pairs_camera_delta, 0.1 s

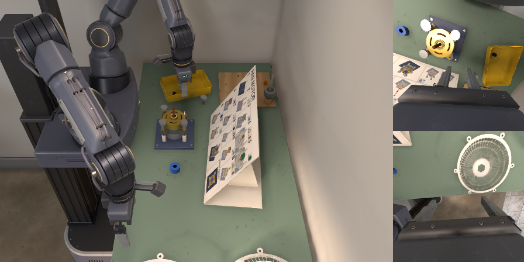R -168 219 937, 0 69 73, 0 73 -69, 110. L -48 -153 1403, 1 69 73, -20 -71 67, 35. Base. Camera 1086, 0 -69 -73

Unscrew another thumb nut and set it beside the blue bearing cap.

R: position x=+0 y=+0 z=+0 rotation rx=+0.0 ry=+0.1 rz=+0.0 | L: position x=-31 y=+29 z=-35 rotation rx=+0.0 ry=+18.5 rz=+20.4 | base forward=+0 left=+0 turn_left=+0.0
